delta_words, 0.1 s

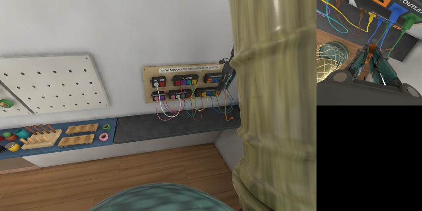R 418 337 596, 0 100 3, 97 -1 25, 14. Base. Camera 1402, 0 65 76, 100 0 0

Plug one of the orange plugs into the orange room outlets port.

R left 19 up 2 away 22 tipnear 1 cw 4 close 14 B500500500
